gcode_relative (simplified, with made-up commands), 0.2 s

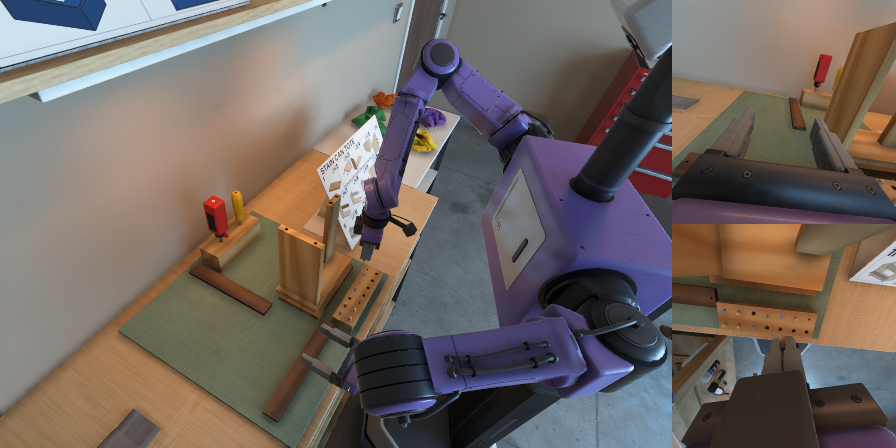R 388 -93 169, 1 1 -100, -2 -100 -1, 6. L 466 166 129, 95 -33 0, -33 -95 0, 72. Base. Camera 425 537 874, 6 -71 -70, -98 -17 9

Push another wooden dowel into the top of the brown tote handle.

T1 G91 G1 X19.3 Y-9.3 Z38.3 A0.0 B0.0 C0.0 S0.2
